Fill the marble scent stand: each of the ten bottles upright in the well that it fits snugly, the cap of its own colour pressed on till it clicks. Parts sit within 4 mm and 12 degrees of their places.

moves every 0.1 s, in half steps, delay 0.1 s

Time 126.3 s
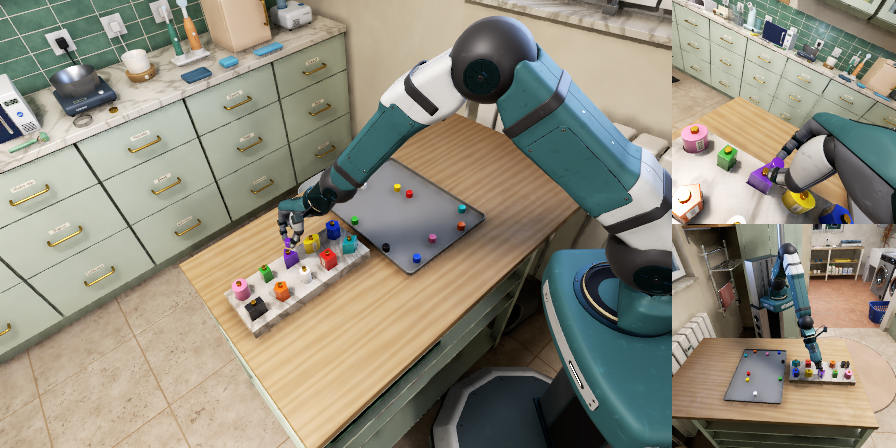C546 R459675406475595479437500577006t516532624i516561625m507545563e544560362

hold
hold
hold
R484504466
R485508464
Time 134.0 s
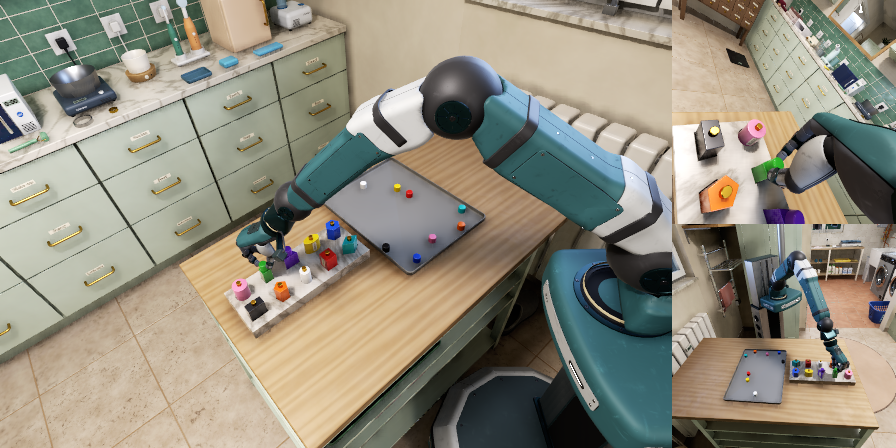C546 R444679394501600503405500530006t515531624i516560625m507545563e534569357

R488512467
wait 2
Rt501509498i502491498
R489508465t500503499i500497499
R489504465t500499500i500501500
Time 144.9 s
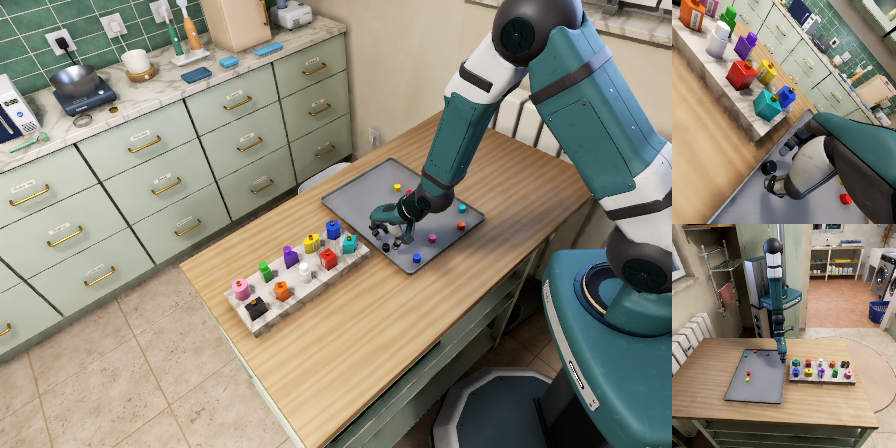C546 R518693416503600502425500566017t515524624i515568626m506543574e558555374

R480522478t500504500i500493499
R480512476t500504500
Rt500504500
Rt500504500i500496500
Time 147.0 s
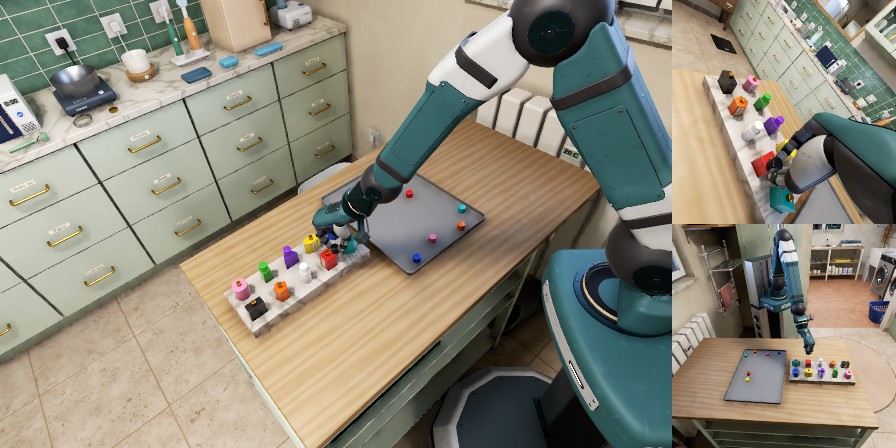C546 R481671394502600503408501538006t515531624i516560625m507544564e554548354

R371502387502480500500
R375504388504482501500
R386508396504486501500
R401514403504488501500
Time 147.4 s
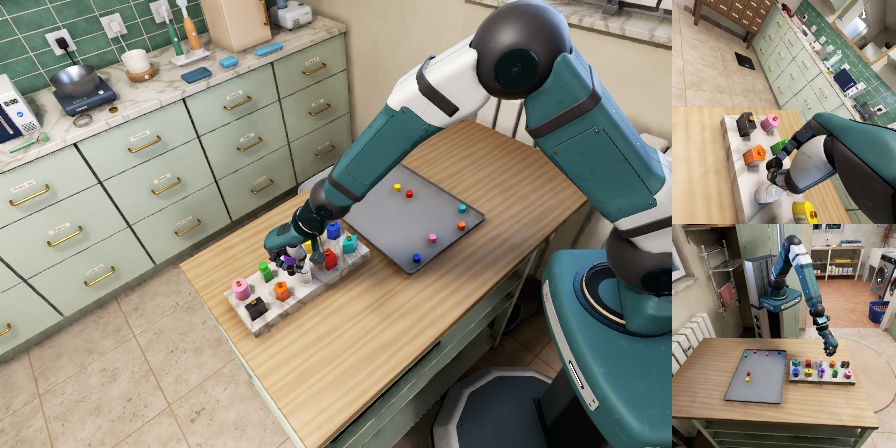C546 R457670380501600503403500524006t515531624i516560625m507545563e543556349

R421518415504492501500
R437522426504494501500
R455522438
R472522448
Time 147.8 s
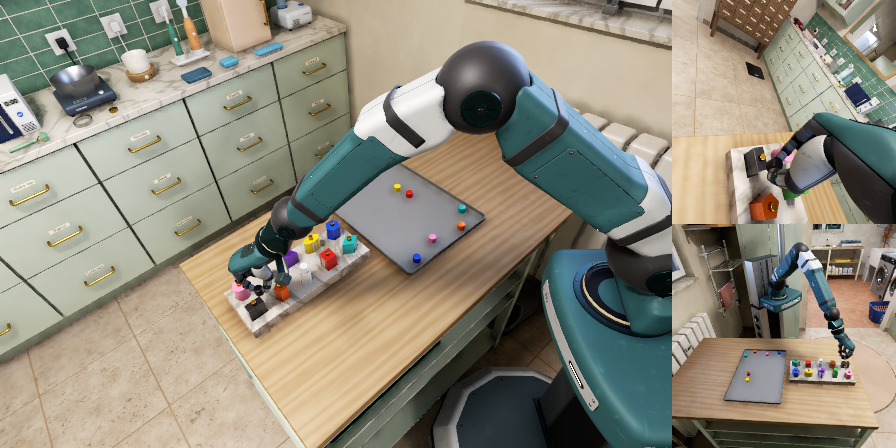C546 R444673372501600503401500516006t515531624i516560625m507545563e535563347

R484514456
R490508459504502499500
R491502462
hold
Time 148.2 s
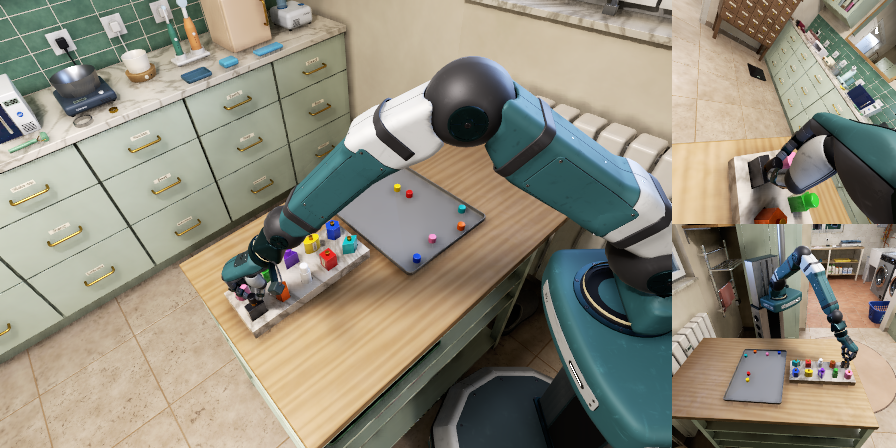C546 R442676370501600503401500516006t515531624i516560625m507545563e534564346

hold
R490504466
R488508467
R489514465
R491516464
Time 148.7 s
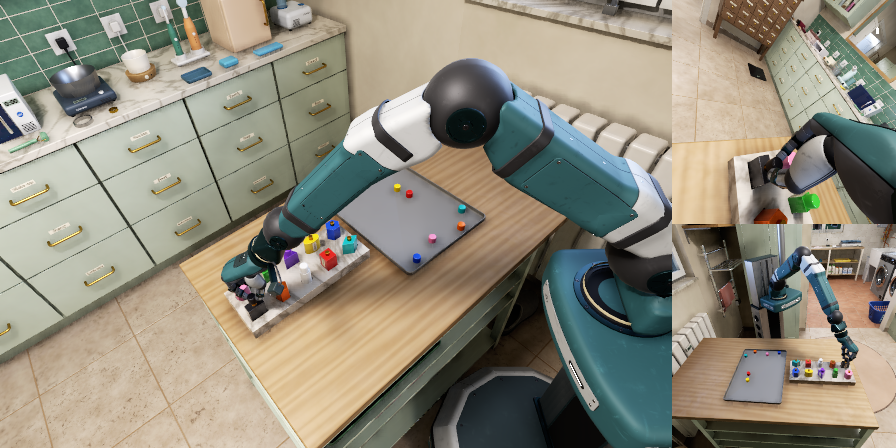C546 R441677371501600503401500516006t515531624i516560625m507545563e534565347

R491518464
R491516464
R493514464
R493512464
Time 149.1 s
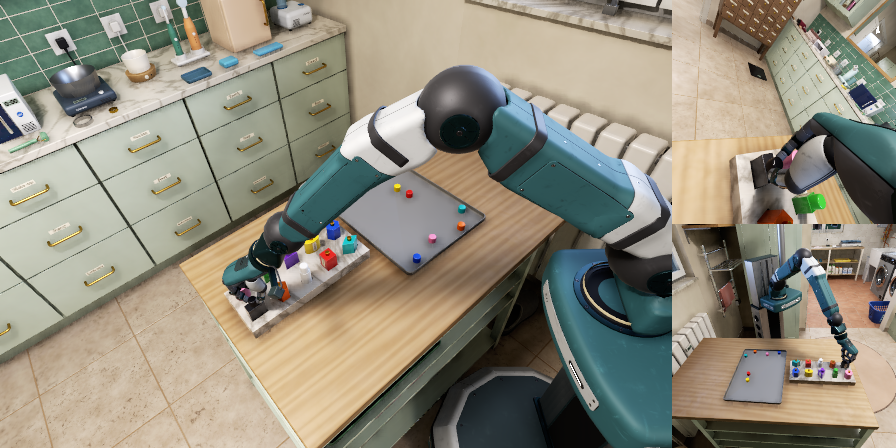C546 R441679371500600503401500516006t515531624i516560625m507545563e533567347

R493512464
hold
hold
Rt501506499i500495498
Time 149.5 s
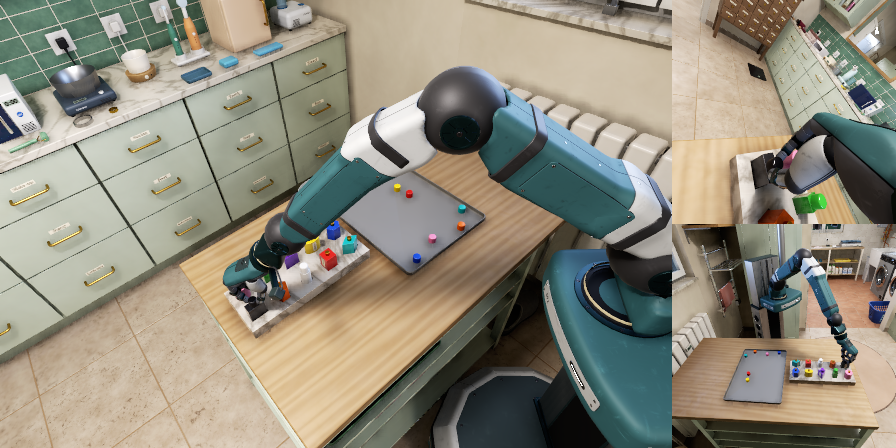C546 R441680371500600503401500516006t515531624i516560625m507545563e532567347

R493508464t501500500i500499500
R493506464t500498500i500502500
R493500464t500496500i500504500
R495488464502504498500t500490500i500512500m500500502
R502474468t500490500i500512500m500497504
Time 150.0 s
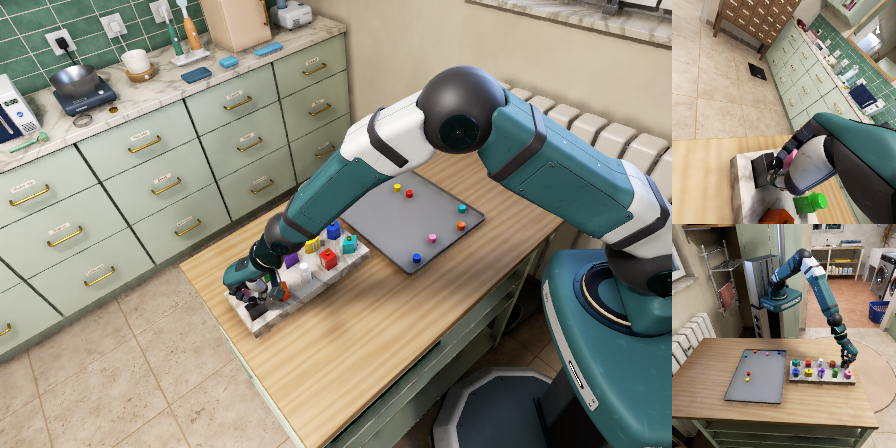C546 R442679371501600503401500516014t515526624i516565625m507545563e533566347

R519466475504506499500t500495500i500508500m500500507
R540464485504508501500m500500506
R566468497504512501500i499500500m500500506
R589474505504516501500m499500505
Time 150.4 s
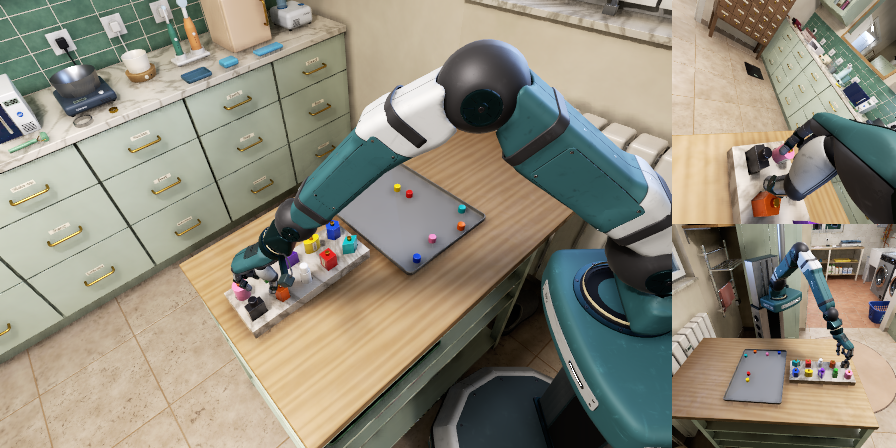C546 R451672375500600503402499520023t515521624i516573625m507544571e541557348

R600484511504518501500
R603494516505520503500
R604500519505522503500m500500501
R604504519505522503500
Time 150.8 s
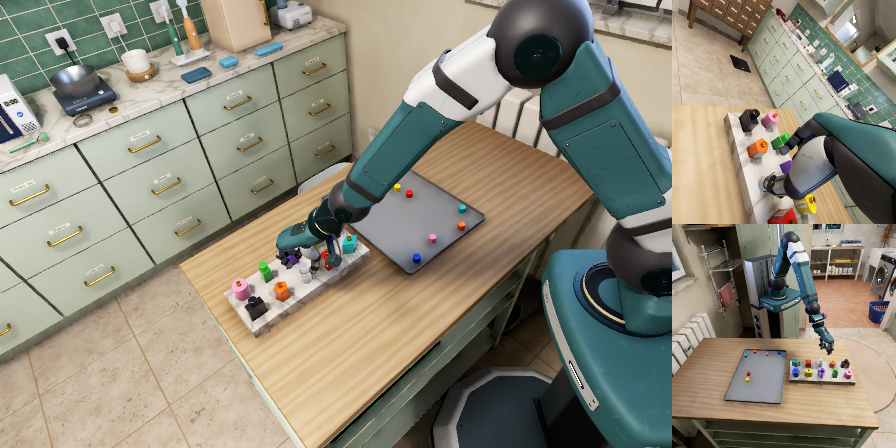C546 R475669385496600504405495532022t515521624i515573625m506544574e554547350

R602506518506524501500
R602510520506526501500
R602514522505528503500
R599520524505528503500
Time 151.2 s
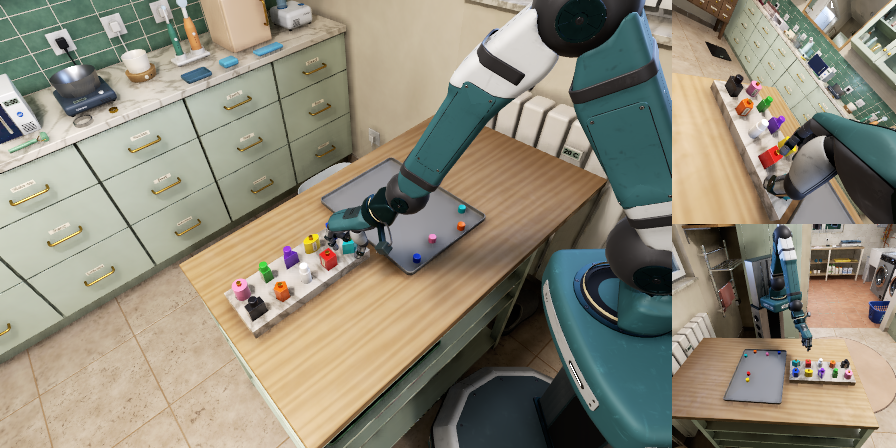C546 R499670395494600507412491547022t515521624i515573625m506543574e564542353

R595526525506528501500
R589534526506528499500
R577542521504528499500
R560548516504524499500
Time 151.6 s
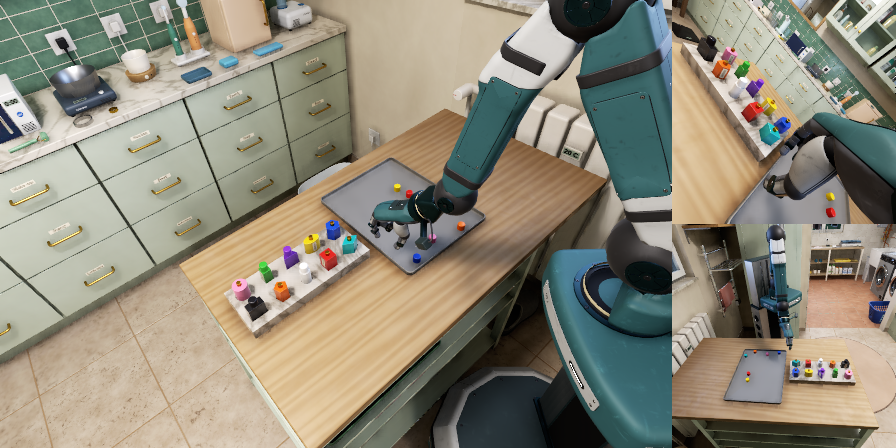C546 R521676405493599510423488562022t515521624i515573625m506543574e568543361

R537552507502518498500
R518552500502512498500
R502544490502508498500
R491534484
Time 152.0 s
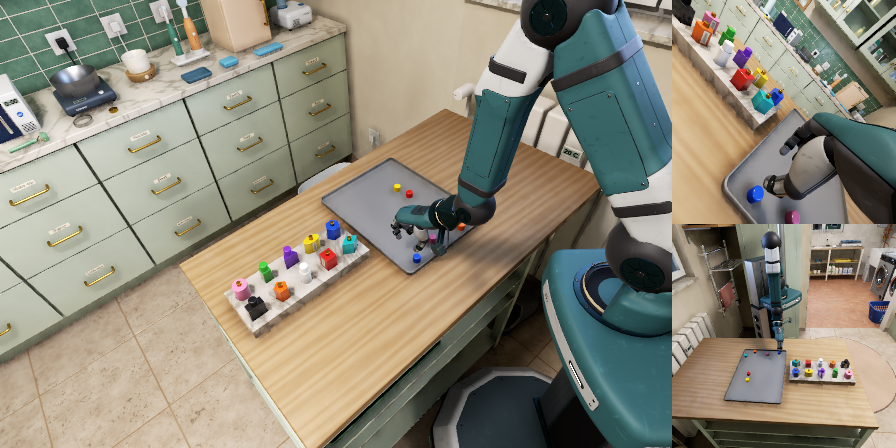C546 R530686409494599511429488569022t515521624i515573625m506543574e565549371

R483520482
hold
hold
hold
R478512477
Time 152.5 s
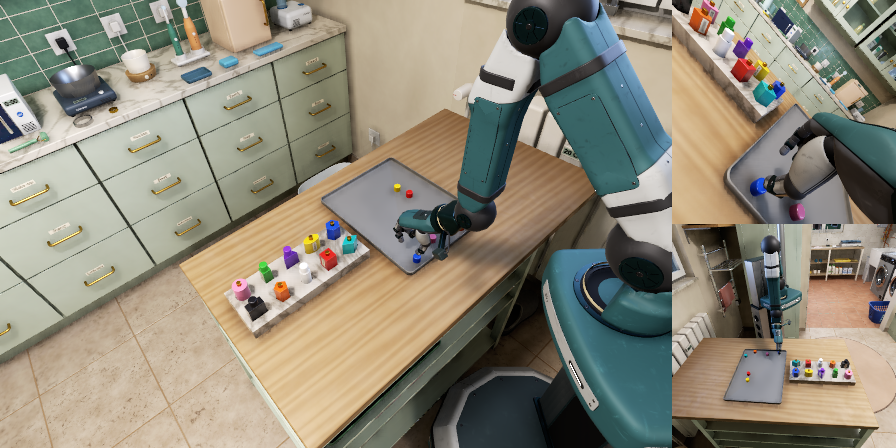C546 R531688410494599512429488569022t515521624i515573625m506543574e563551373

R478522479
R478522479500502498500
R480514480
R479508484
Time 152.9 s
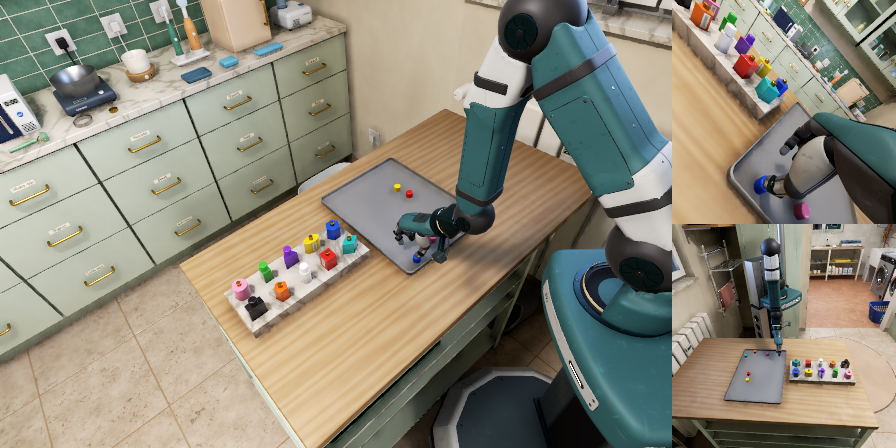C546 R531691410495599511429488570022t515521624i515573625m506543574e562554375

R476508489
R473508495502504498500
R472506497
R473500493t498500500
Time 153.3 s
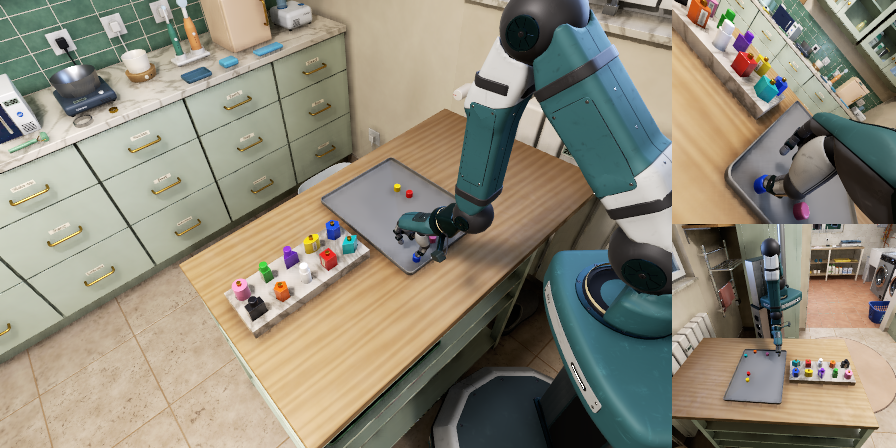C546 R531691411495599511430488570023t516520624i515573625m506543574e562555376

R474494487
R480494480498502498500
R487498475495502495500t501500500
R494500468494502491500t501500500
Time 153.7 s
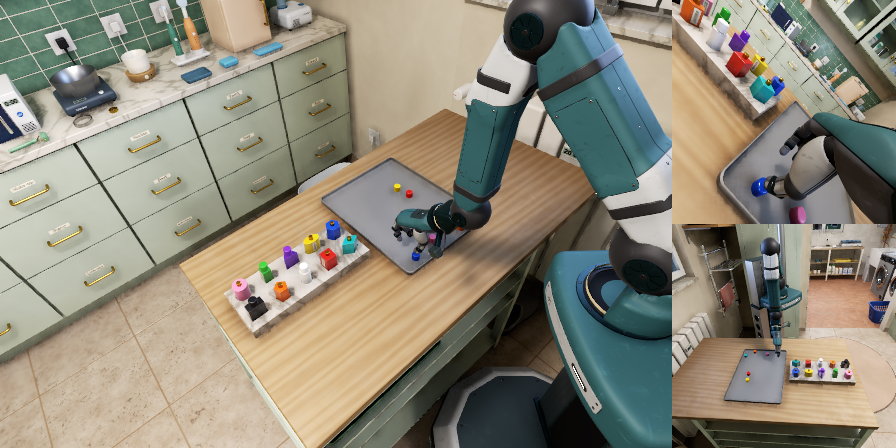C546 R531690412496599510430490571022t514521624i515573625m506543574e563553375

R497500463492502488500
R495500462492502490500
R490502469493502493500
R482502476
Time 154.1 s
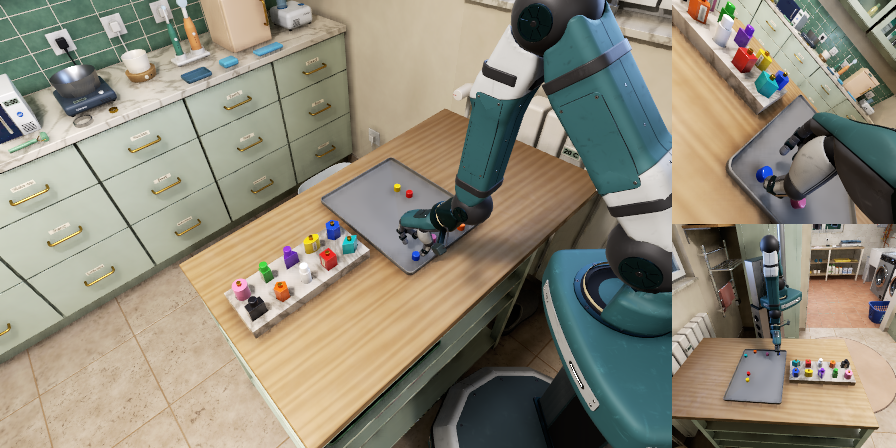C546 R535690409502600503430499572022t515520624i515573625m506543574e565550373

hold
hold
R480516478t500505500i500495500
R481528474
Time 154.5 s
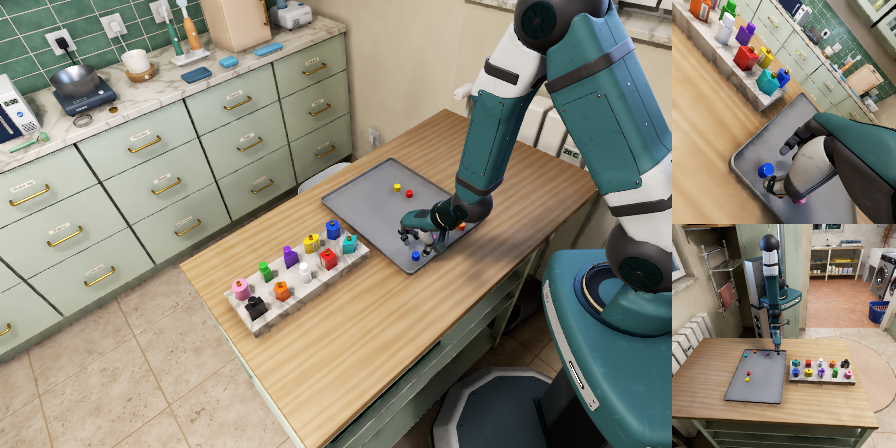C546 R534690410502600503430500572022t515521624i515573625m506543574e565551373

R479530473i500495500
R478524477t500504500i500495500
Ri500495500
Rt500504500i500495500
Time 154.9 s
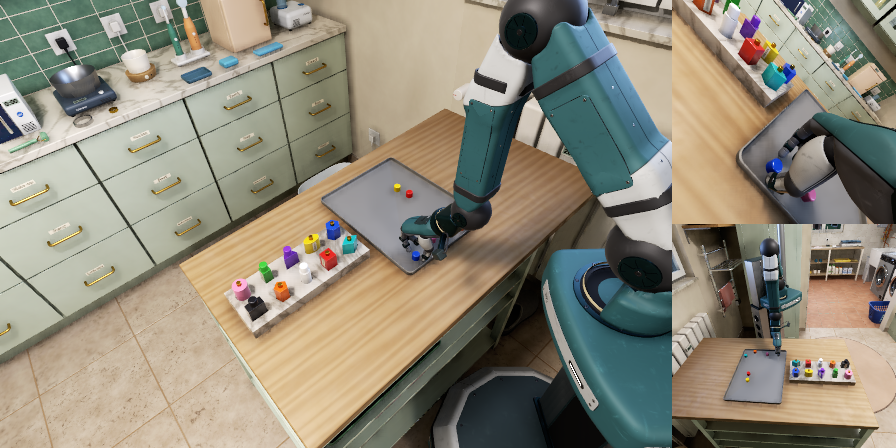C546 R535696409503600502430500572014t515526624i515567626m506543574e562555376

R478502479t500504500i500495500
Rt500504500i501494500
Rt500504500i501494500
Rt500501499i500497499
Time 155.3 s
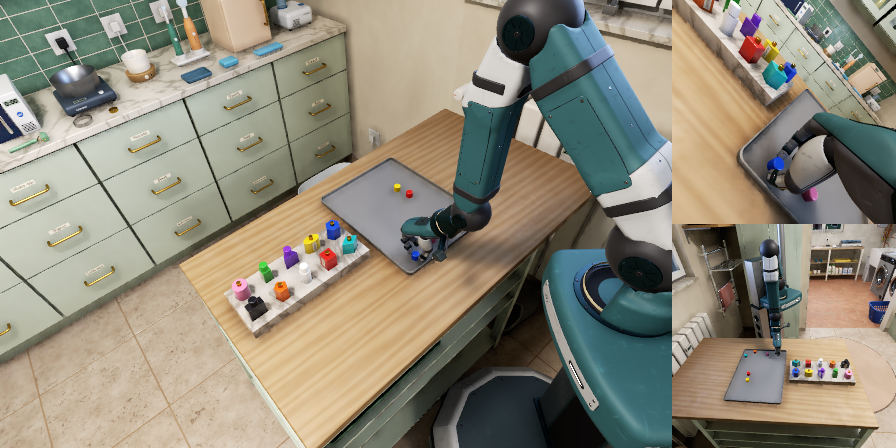C546 R535696409502600503430500572008t515530624i516561626m506543574e562555376

Rt500506498i500494497m500500498
Rt500511497i501490496m500500497
Rt501512497i502490497
Rm500500497
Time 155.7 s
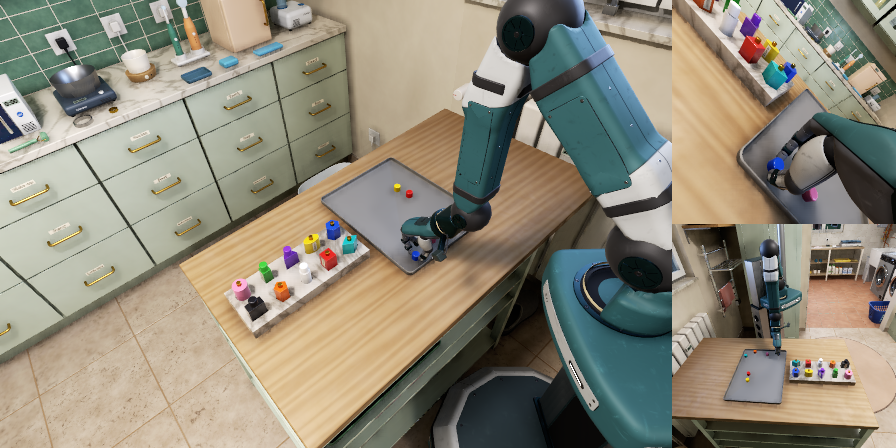C546 R535696409502600503430500572006t515530624i516560625m506544572e562555376

Ri502490497m500500497
Rm500500497
R478500479m500500497
R478486479
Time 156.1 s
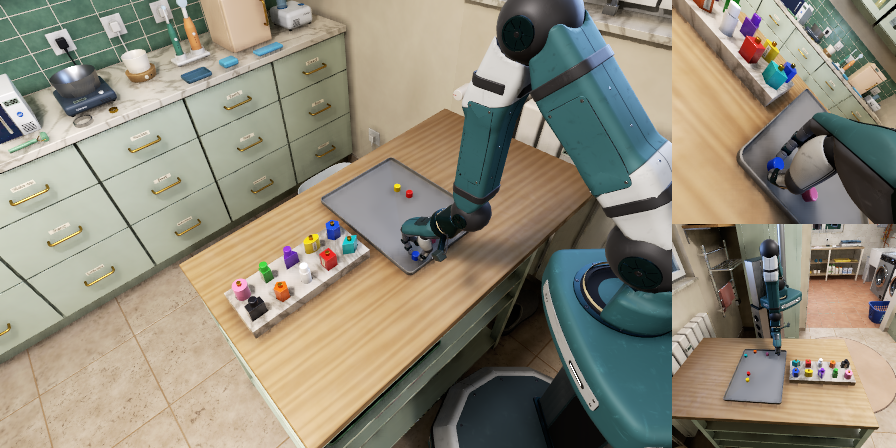C546 R535696409502600503430500572006t515531624i516560625m506544569e562555376

R474470478502500498500m500500497
R465448481502498498500
R452434484500498498500t502511497m500500497
R428428494500494498500
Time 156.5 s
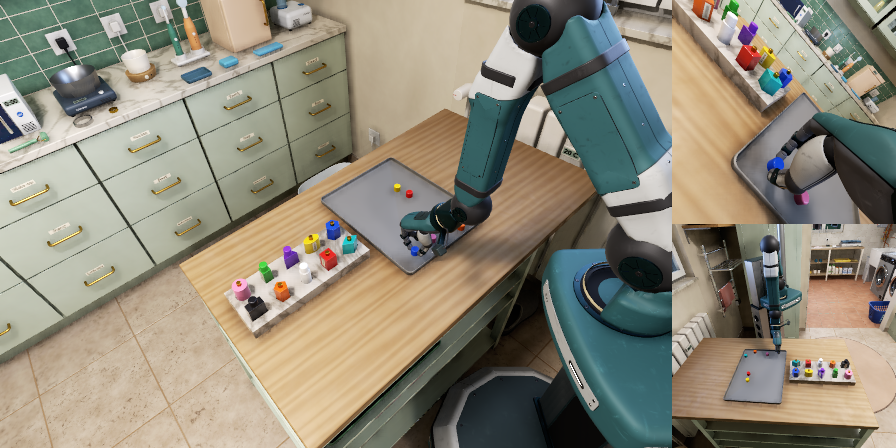C546 R532686410502600503429500570006t515531624i516560625m506544565e567547369

R402432501500490498500
R378446509502488498500m500501498
R365462512502490498500
R363480514500490498500
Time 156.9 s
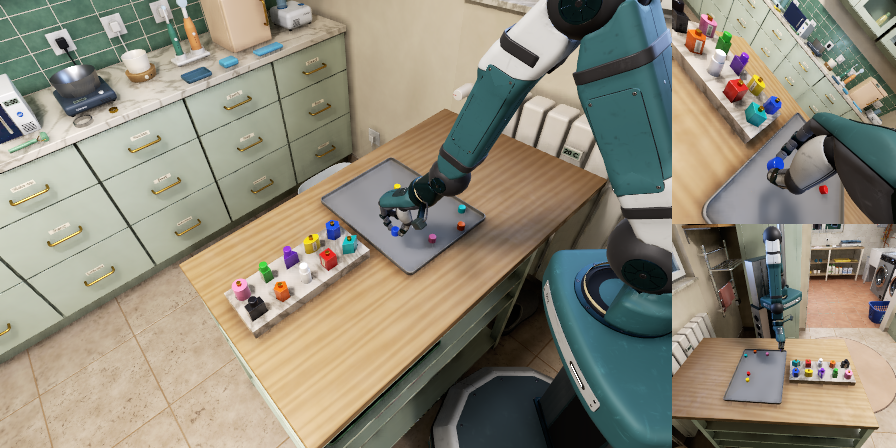C546 R517675415502600503424500565006t516531624i516560625m506545563e567544363

R365494512502492498500
R376502508502492498500
R391506503502494498500
R411508495
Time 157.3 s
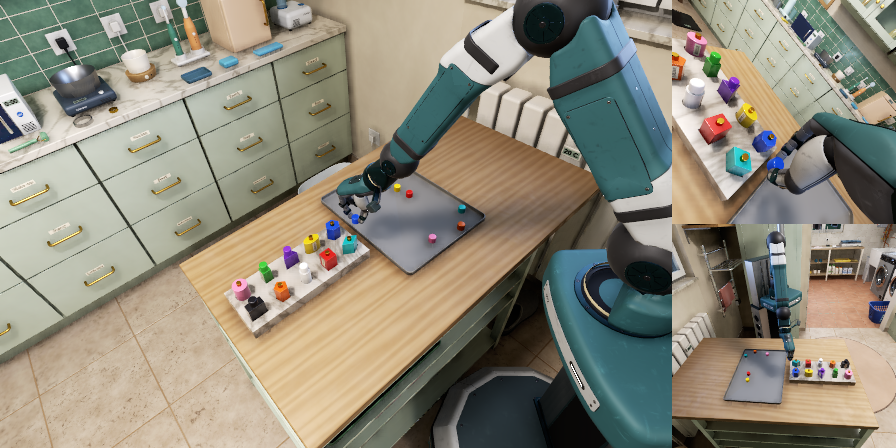C546 R494673423503600502419501559007t516531624i516560625m506545563e558551366

R427508488504498501500
R444512483
R459514480
R472510474
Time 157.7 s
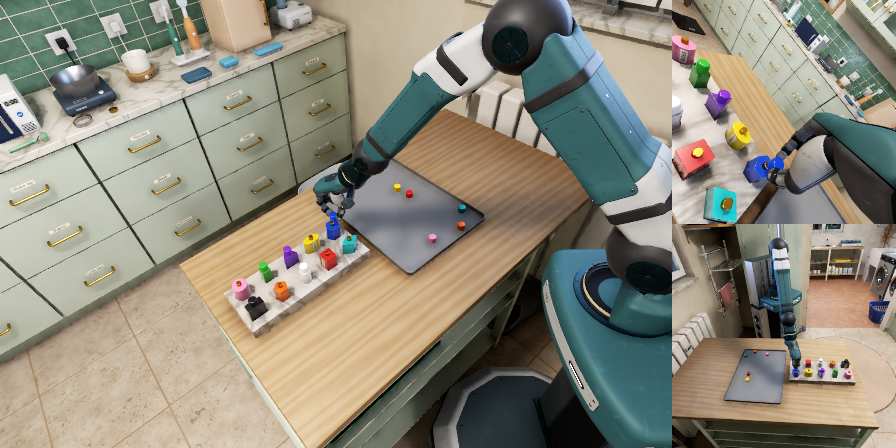C546 R484675427502600503418501557007t516531624i516560625m506545563e554555369

hold
hold
hold
R481504474
R481508474
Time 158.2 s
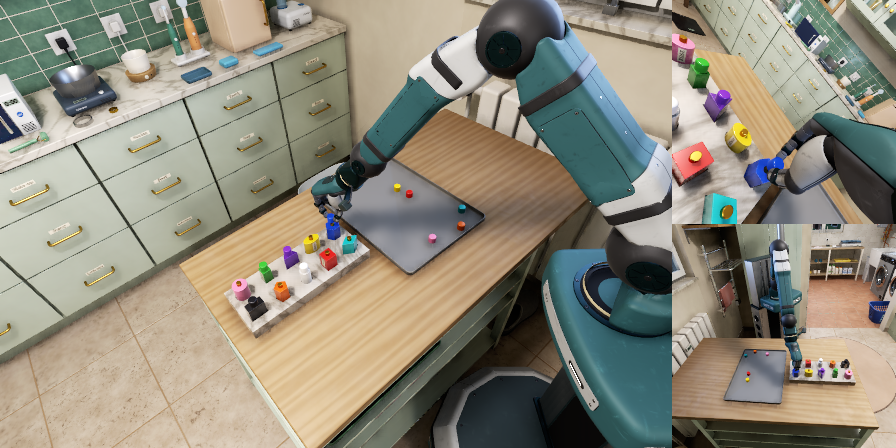C546 R484676427502600503418500557007t516531624i516560625m506545563e553556369

R481514474
R481516474
R481516474
R481516472
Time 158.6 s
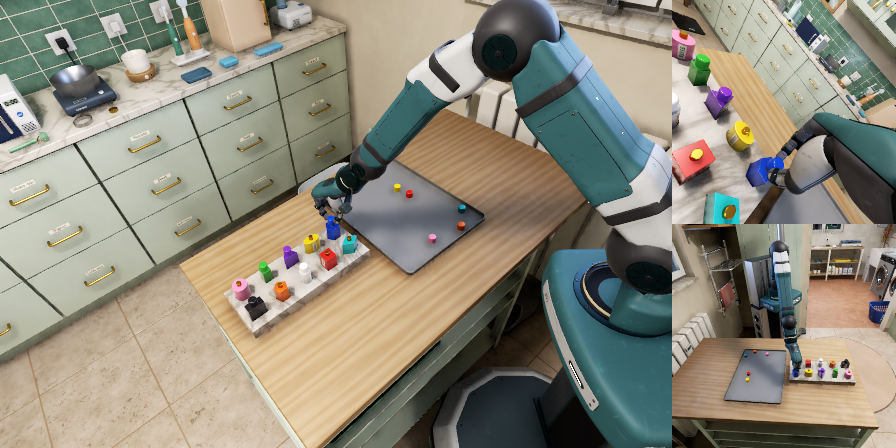C546 R484678427502600503418500557007t516531624i516560625m506545563e552557370

R481514472
R481512474
hold
R481508474t503511497i501490497
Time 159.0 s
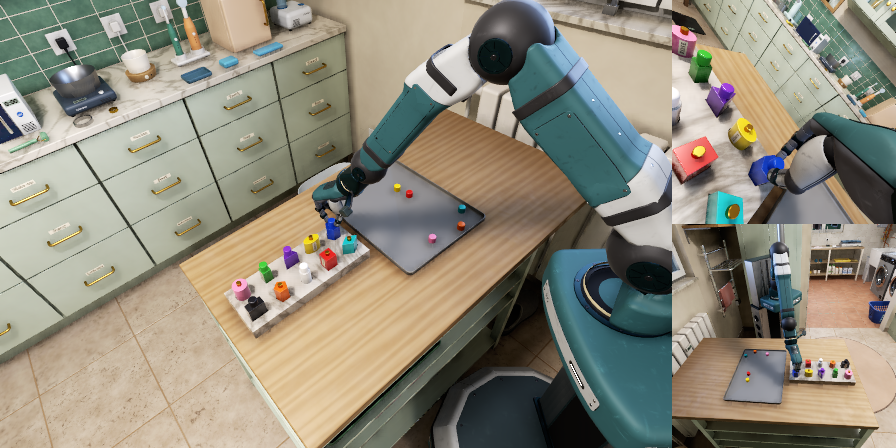C546 R484680427502600503418500557007t516531624i516560625m506545563e552558370

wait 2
Rt501505499i500495499
R481506474t499500500i501500500
R481502474t500498500i500502500
R483500474t500496500i500504500
R488496479502504498500t500490500i499512500m500500502
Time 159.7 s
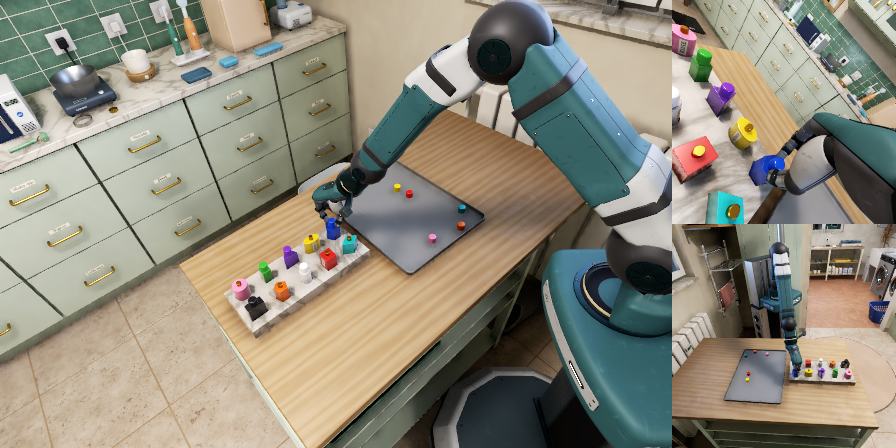C546 R484680427502600503418500557010t516528624i516562625m506545563e552558370

R496494489502506498500m500497504
R511494506502512498500t500495500m500500505
R528498524500518500500m500500506
R546500544500526502500m500500506
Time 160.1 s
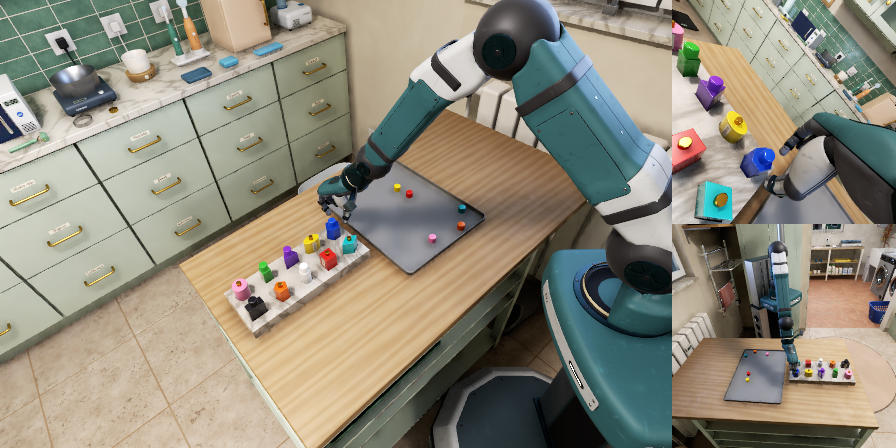C546 R490679432502600502422500563023t515520624i515573626m506544568e555557372

R561502561498532502500m500500506
R571504573497538504500m500500504
R576508580497540504500
R578512581497538504500
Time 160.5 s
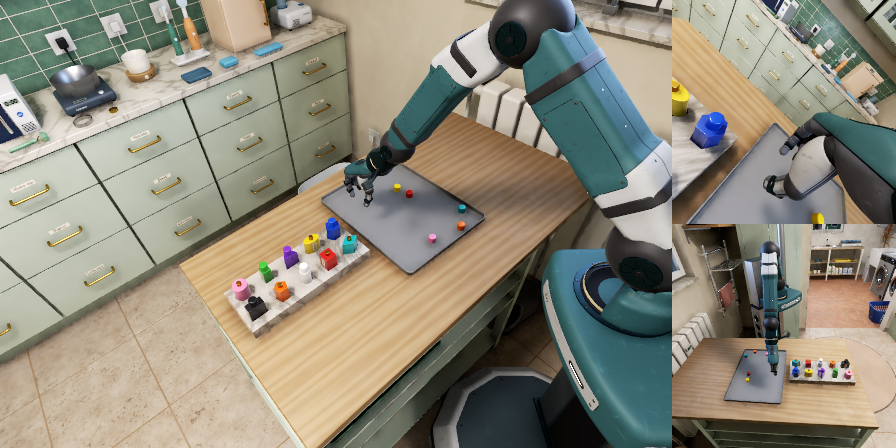C546 R509680452497600498442500582023t515520624i515573626m506544574e562557380

R578514579497536504500
R569520573499532504500
R559524563502526502500
R544530547502520500500
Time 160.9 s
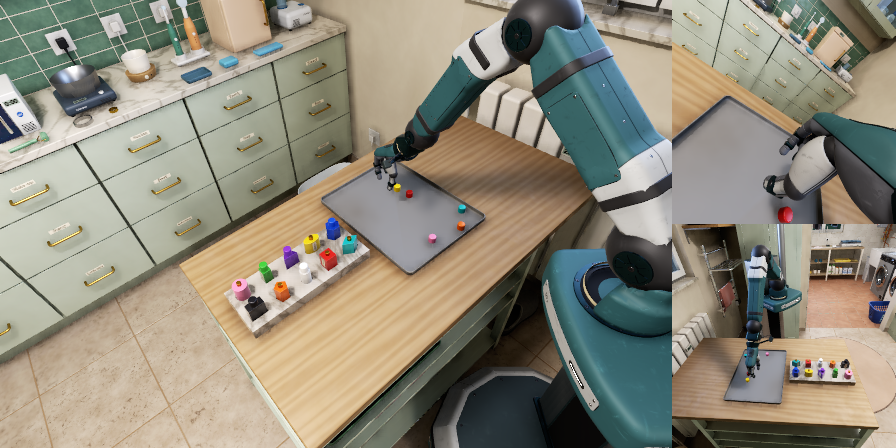C546 R524683467494600497459500591023t515520624i515573626m506544574e569561388

R530532532500514500500
R513532515500508498500
R500528502502504498500
R491516496502502498500
